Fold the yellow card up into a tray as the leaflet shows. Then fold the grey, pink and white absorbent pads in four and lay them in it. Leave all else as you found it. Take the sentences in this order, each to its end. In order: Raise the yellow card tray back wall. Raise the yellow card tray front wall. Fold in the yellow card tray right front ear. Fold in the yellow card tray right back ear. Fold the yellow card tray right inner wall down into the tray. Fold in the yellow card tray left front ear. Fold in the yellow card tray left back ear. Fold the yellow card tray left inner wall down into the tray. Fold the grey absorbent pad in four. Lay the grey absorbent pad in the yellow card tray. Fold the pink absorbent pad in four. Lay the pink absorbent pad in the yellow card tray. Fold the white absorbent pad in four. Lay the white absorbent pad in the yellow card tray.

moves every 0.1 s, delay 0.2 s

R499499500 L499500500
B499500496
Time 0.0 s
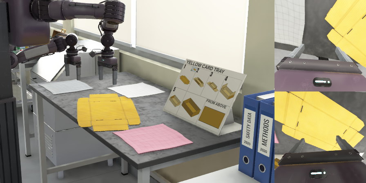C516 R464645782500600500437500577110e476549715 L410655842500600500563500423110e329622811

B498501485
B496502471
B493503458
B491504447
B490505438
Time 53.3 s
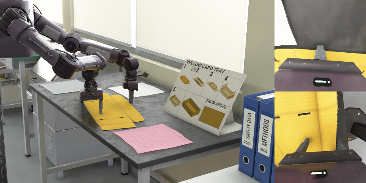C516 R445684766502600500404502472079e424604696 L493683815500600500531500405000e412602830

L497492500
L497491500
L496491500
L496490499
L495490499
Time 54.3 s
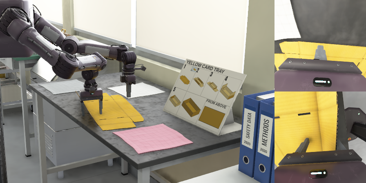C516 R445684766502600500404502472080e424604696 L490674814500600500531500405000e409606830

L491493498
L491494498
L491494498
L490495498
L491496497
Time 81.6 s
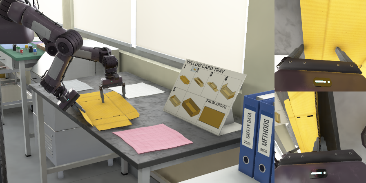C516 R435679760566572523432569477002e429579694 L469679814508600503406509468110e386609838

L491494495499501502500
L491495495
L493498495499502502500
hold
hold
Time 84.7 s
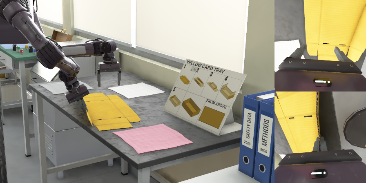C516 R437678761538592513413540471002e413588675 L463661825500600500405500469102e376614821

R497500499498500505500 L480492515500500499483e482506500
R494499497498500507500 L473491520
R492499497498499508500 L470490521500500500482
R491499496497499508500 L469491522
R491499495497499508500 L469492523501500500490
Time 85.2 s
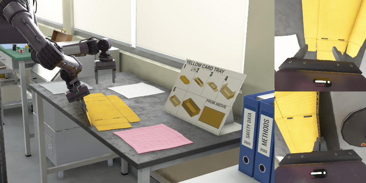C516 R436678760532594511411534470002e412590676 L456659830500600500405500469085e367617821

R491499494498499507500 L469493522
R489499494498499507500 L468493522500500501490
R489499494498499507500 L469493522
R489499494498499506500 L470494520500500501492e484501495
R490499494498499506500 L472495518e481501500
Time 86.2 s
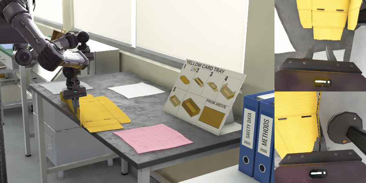C516 R427677754508600503407509464002e413592679 L424652852500600500405500469040e346618813

hold
hold
hold
hold
hold
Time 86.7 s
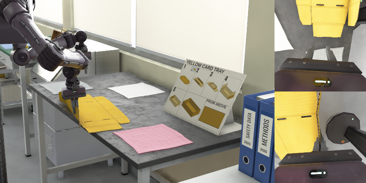C516 R426677754506600502407507464002e413592679 L421652854500600500405500469040e344618813

L500500500
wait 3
R500500497501497500500
R502499494501493500500
R504499491500490500500
R505499490500488500500
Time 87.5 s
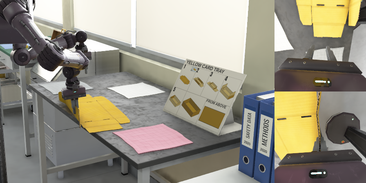C516 R426678753506600503408507462002e412591679 L421652854500600500405500469040e344618813

R505499490501486500500
R506499492501485500500
R508499492500485500500
R510499494500485500500
R513500496500484500500
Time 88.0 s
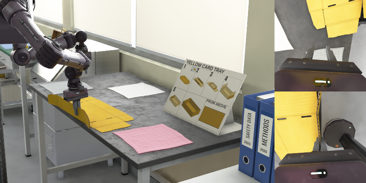C516 R429677748505600505420507440002e412587674 L421652854500600500405500469040e344618813

R516500497500482500500
R516499500500482500500
R516499502500482500500
R516499503500481500500
R516499505501481500500
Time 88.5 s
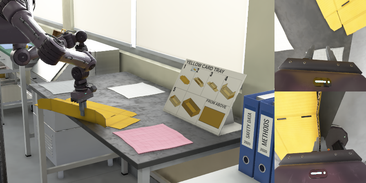C516 R437677746503600506444507418002e415584674 L421652854500600500405500469040e344618813

R516499507501481500500
R517499507500481500500
R516499509500481500500
R516499511500481500500
R515499512500481499500
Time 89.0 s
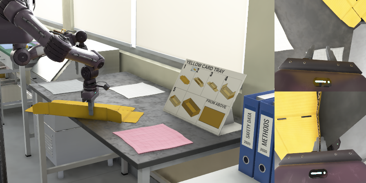C516 R447677749501600507478507403002e421582679 L421652854500600500405500469040e344618813

R513499513500481499500
R512499514500481500500
R511499515500482500500
R510499516500482500500
R510499516500481500500
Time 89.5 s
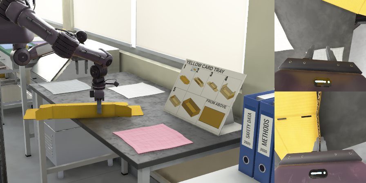C516 R455677756499600507516507402002e427580689 L421652854500600500405500469040e344618813

R509499516500481500500
R507499517500481500500
R505499518500481500500
R503499519501481500500
R502499519500481500500
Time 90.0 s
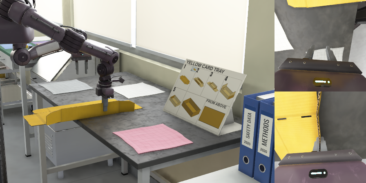C516 R461678765496600506551507414002e432578702 L421652854500600500405500469040e344618813

R501499518500481500500
R499499518500481500500
R497499518500482500500
R495499518500482499500
R495499518500481499500
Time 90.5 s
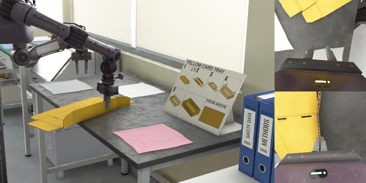C516 R462678776494600505579508439002e434576715 L421652854500600500405500469040e344618813

R495499517500482500500
R494499516500483500500
R494499515500482500500
R495498514500482500500
R495498513500484499500
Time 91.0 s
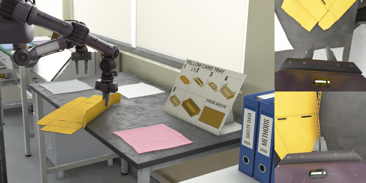C516 R460678786493600502595508470002e433574727 L421652855500600500405500469040e344618813

R495499512500484500500
R496499510500485500500
R497499509500487500500
R497500507500489500500
R498500507500490500500
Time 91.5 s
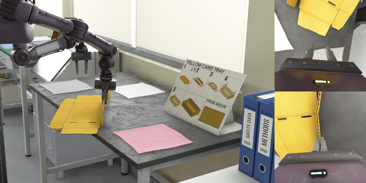C516 R458677794492600500600508503002e431572737 L421652855500600500405500469040e344618813

R498500506500491501500
R498500505500492502500
R498500503500493502500
R498500502500495501500
R499500500
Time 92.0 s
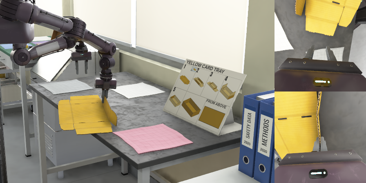C516 R457678798491600498597510522002e428572746 L421652855500600500405500469040e344618813

R499500499500499500500
hold
hold
R498500498500500500519
hold
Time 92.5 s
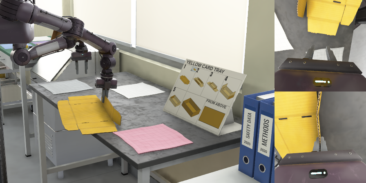C516 R457678799489599497596511526002e426572749 L421652855500600500405500469040e344618813

hold
hold
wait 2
R499499498500500500525
hold
hold
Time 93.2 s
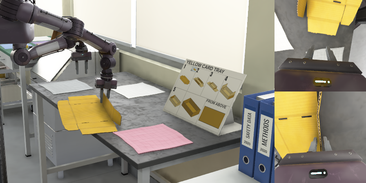C516 R457678799489599497596511526021e426572749 L421652855500600500405500469040e344618813

hold
R498499498501500499514
hold
R499498498500500500500
hold
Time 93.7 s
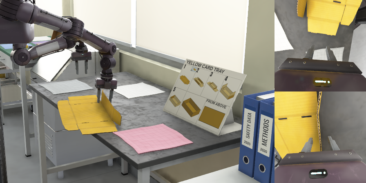C516 R457678799490599497596511526060e426572749 L421652855500600500405500469040e344618813

hold
R498493498500501499500
R498486497500503498504
R498478495501505496500
R497473493501506495505
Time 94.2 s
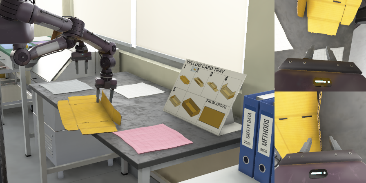C516 R457677799490599497596510526060e427571748 L421652855500600500405500469040e344618813

R497472493501508495500
R496476493502510495500
R494482490501512495500
R491486486501516496500
R487488482502522497500
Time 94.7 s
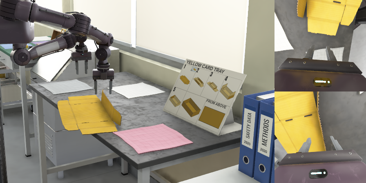C516 R456664796499600500599501512065e436565732 L421652855500600500405500469040e344618813

R484490478502526497503
R481491475502529497500e503496470
R479492473503532498505e501497470
R479494473504532499500e499498469
R478497474505530500500e498496469
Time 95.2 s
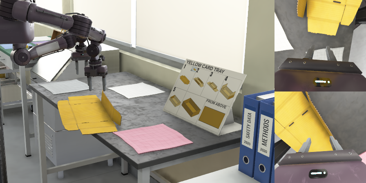C516 R449657786507600502595494469069e438564716 L421652854500600500405500469040e344618813

R479499474507529499500e495500464
R479500474509529498505
R478500473511529497500
R479500472512529496503
R479500472512529495500
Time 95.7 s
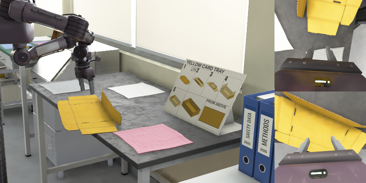C516 R438656771512599509561500421075e436564695 L421652855500600500405500469040e344618813

R479500473512529495500
R480501475512528494500
R482502478511526494504
R484502482510521496500
R487502486509517498500e478492475
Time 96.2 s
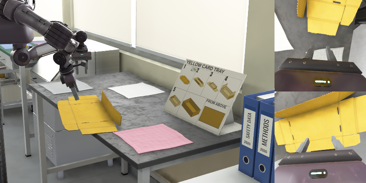C516 R427656756530593520510518402078e421569669 L421652854500600500405500469040e344618813

R489502488510515498500
R490502490511514498500
R490502490511513499500e480501486
R490503490512512499500e477508488
R490504490513512498503e476510489
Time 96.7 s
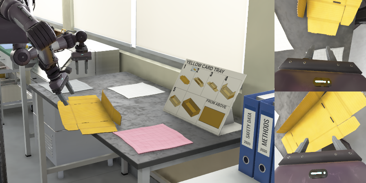C516 R419658748542587525478536409082e409566656 L421652854500600500405500469040e344618813

R489506489517514498500e472512490
R488508488520517497500e470513490
R490509489520515496500e473513494
R493509492519512496500e482512499
R496511495517510496500
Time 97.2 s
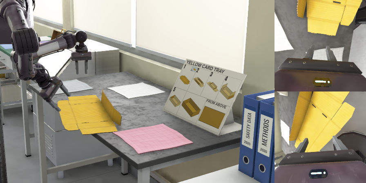C516 R413661741551578537457560432085e394571650 L421652854500600500405500469040e344618813

R499513498516509496500
R499516500516507495500
R498517500516506495500
R498516499514506496500
R498515499513505496500
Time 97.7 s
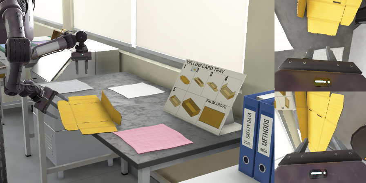C516 R412668738565558549453581465085e388580652 L421652854500600500405500469040e344618813

R499513500510503496500
R499510501507502497500
R500505501
hold
hold
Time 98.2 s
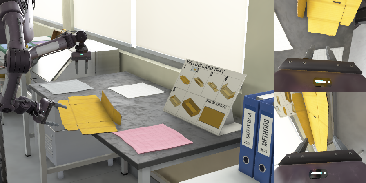C516 R411676738572542555457590488085e385592659 L421652854500600500405500469040e344618813

hold
hold
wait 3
R504502504
R508504508
R510505509
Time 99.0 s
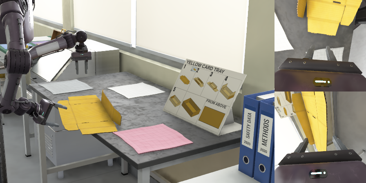C516 R412677738572542555457590488085e384592659 L421652854500600500405500469040e344618813

R511506509500500500497
R512506510
R511506510
R510506509
R509504508
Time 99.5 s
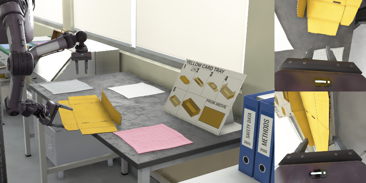C516 R418680743573541555457590489085e386595662 L421652854500600500405500469040e344618813

R507503506
R504502504500500500486
R502501502
hold
hold
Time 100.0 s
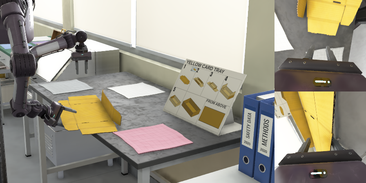C516 R423682747573541555457590489068e388597665 L421652854500600500405500469040e344618813

R499499501500500500475
R500499501
hold
hold
R499499500500500500474
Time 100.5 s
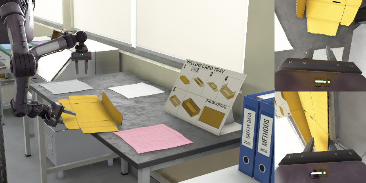C516 R423682747573541555457590489043e388597665 L421652854500600500405500469040e344618813

hold
R500499500
hold
R499500500500500500491
R499500501500500500491
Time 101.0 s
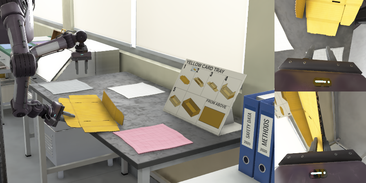C516 R423682747573541555458590489019e388597665 L421652854500600500405500469040e344618813

R499500501499500501494
R499500500499500501494
hold
hold
hold
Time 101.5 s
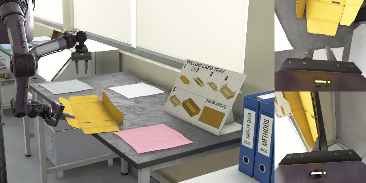C516 R423682747573540555459590489004e388597665 L421652854500600500405500469040e344618813

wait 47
R499500500499500506500
R500499500497500510500
R500499500496500512500
R501499501496500513500
R501498501496500514500
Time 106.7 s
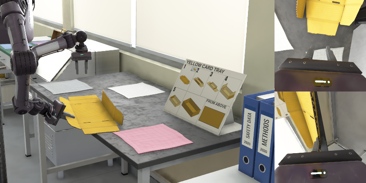C516 R424682747570547554451586487004e389594663 L421652854500600500405500469040e344618813

R500498501496500515500
R499499502496500516500
R499498503496500516500 L499500500500500500503
R498498504496501516500 L499500497
R498499505496501516500 L499500493500500500509
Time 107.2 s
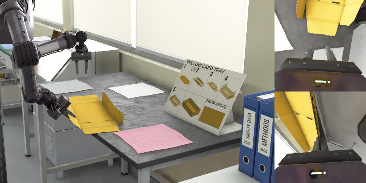C516 R424681747555567550431570482004e393585657 L421652854500600500405500469040e344618813

R498499505496501516500 L499501487500501500500
R497499505496501517500e514489501 L499501480500502500518
R497499505497501517500 L499502474500502499500
R498499505497501517500 L499503470500502499511
R497499506497501517500 L499503466500503500500
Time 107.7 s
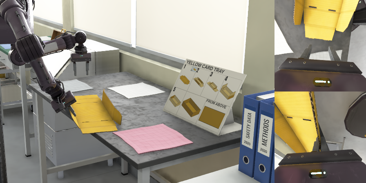C516 R424680749535583543414546480004e398578655 L421652847500600500404500471058e341618813

R497499506497501517500 L500503463499503500512
R497499506497501516500 L500504462499503500500
R498500505497502515500 L499505461500504500511
R498500504497502514500 L499505460500504500500
R498500504498501512500 L499505460499503500509
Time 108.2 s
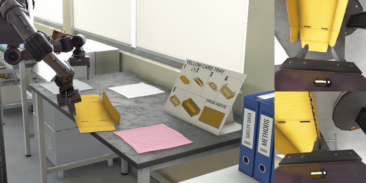C516 R423679752511592536404519481004e405577659 L422655826500600500403500476088e335617815

R498500504499501511500 L499506462499502500500
R497500504499501511500 L499506465499503500506
R497500503498501510500 L499506469
R499500503499501509500 L499507473500502500503
R499500503499501507500 L499508478
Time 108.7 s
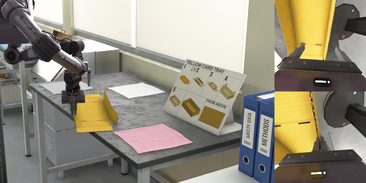C516 R423679754493594533401498483004e411579665 L422658805500600500402500482107e334618820

R498499502499501505500 L499508483499501500500
L498510488
L498513491
R499500501 L498518492
L499521493
